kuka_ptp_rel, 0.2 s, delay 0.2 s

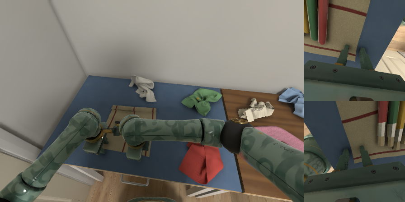R joints 55 4 -89 92 83 -108 43, 325 55 794, 1 0 -100, 99 -17 1, 30. L joints 12 27 -30 115 77 -133 -12, 346 206 794, -1 0 -100, -99 16 1, 30. Torso joints 354. Base. Head 0 52. Camera 135 0 1383, 62 0 -79, 0 -100 0

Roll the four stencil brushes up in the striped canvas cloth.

R: PTP_REL {A1 -0.19, A2 -0.07, A3 -0.05, A4 -0.38, A5 -0.34, A6 0.34, A7 -0.37}
L: PTP_REL {A1 -0.09, A2 -0.05, A3 -0.03, A4 -0.32, A5 -0.52, A6 0.58, A7 -0.53}
